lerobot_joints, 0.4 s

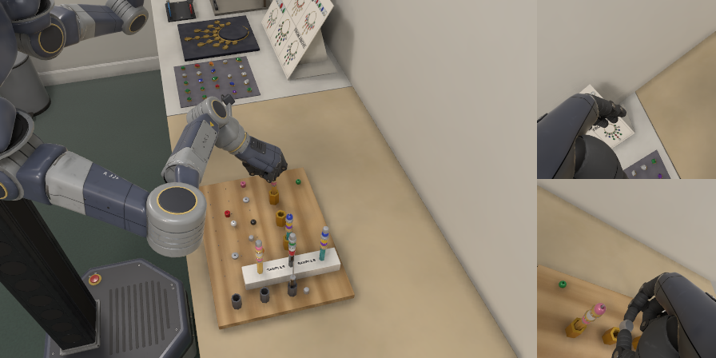R joints 27 81 -99 95 41 -79 93, 547 -90 160, 4 2 -100, 96 -28 3, 2, tips 18 34 106, 19 58 108, 7 44 65, -10 42 58, -22 42 52. L joints 47 76 -28 93 52 -115 13, 505 339 417, 0 0 -100, -100 0 0, 96, tips 15 12 123, 21 -106 124, 4 -106 125, -13 -107 122, -28 -104 102. Torso joints 627. Base. Camera 390 -814 974, 15 65 -74, 97 -23 -1
{"right_j1.pos": 27.1, "right_j2.pos": 81.2, "right_j3.pos": -99.3, "right_j4.pos": 94.8, "right_j5.pos": 41.0, "right_j6.pos": -79.2, "right_j7.pos": 93.1, "right_grip.pos": 3, "right_thumb_x.pos": 18.0, "right_thumb_y.pos": 33.6, "right_thumb_z.pos": 106.1, "right_index_x.pos": 18.6, "right_index_y.pos": 57.9, "right_index_z.pos": 108.0, "right_middle_x.pos": 6.6, "right_middle_y.pos": 44.3, "right_middle_z.pos": 64.5, "right_ring_x.pos": -9.9, "right_ring_y.pos": 42.2, "right_ring_z.pos": 57.6, "right_little_x.pos": -21.9, "right_little_y.pos": 41.6, "right_little_z.pos": 52.4, "left_j1.pos": 47.2, "left_j2.pos": 76.4, "left_j3.pos": -27.5, "left_j4.pos": 93.2, "left_j5.pos": 51.5, "left_j6.pos": -115.5, "left_j7.pos": 12.9, "left_grip.pos": 100, "left_thumb_x.pos": 15.1, "left_thumb_y.pos": 12.0, "left_thumb_z.pos": 123.1, "left_index_x.pos": 21.1, "left_index_y.pos": -105.7, "left_index_z.pos": 124.2, "left_middle_x.pos": 4.0, "left_middle_y.pos": -106.2, "left_middle_z.pos": 125.3, "left_ring_x.pos": -12.5, "left_ring_y.pos": -106.9, "left_ring_z.pos": 121.5, "left_little_x.pos": -28.1, "left_little_y.pos": -104.4, "left_little_z.pos": 102.2, "t1.pos": 627.2, "forward.pos": 0.0, "left.pos": 0.0, "turn_left.pos": 0.0}

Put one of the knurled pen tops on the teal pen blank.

{"right_j1.pos": 43.6, "right_j2.pos": 86.2, "right_j3.pos": -103.1, "right_j4.pos": 94.7, "right_j5.pos": 60.5, "right_j6.pos": -44.5, "right_j7.pos": 43.5, "right_grip.pos": 1, "right_thumb_x.pos": 18.4, "right_thumb_y.pos": 36.6, "right_thumb_z.pos": 104.7, "right_index_x.pos": 19.3, "right_index_y.pos": 54.4, "right_index_z.pos": 106.6, "right_middle_x.pos": 6.6, "right_middle_y.pos": 44.3, "right_middle_z.pos": 64.5, "right_ring_x.pos": -10.0, "right_ring_y.pos": 41.7, "right_ring_z.pos": 57.7, "right_little_x.pos": -21.3, "right_little_y.pos": 40.8, "right_little_z.pos": 53.2, "left_j1.pos": 47.2, "left_j2.pos": 76.5, "left_j3.pos": -27.5, "left_j4.pos": 93.0, "left_j5.pos": 51.5, "left_j6.pos": -115.5, "left_j7.pos": 12.8, "left_grip.pos": 100, "left_thumb_x.pos": 15.1, "left_thumb_y.pos": 12.0, "left_thumb_z.pos": 123.1, "left_index_x.pos": 21.1, "left_index_y.pos": -105.7, "left_index_z.pos": 124.2, "left_middle_x.pos": 4.0, "left_middle_y.pos": -106.2, "left_middle_z.pos": 125.3, "left_ring_x.pos": -12.5, "left_ring_y.pos": -106.9, "left_ring_z.pos": 121.5, "left_little_x.pos": -28.1, "left_little_y.pos": -104.4, "left_little_z.pos": 102.2, "t1.pos": 626.1, "forward.pos": 0.1, "left.pos": 0.2, "turn_left.pos": 0.0}
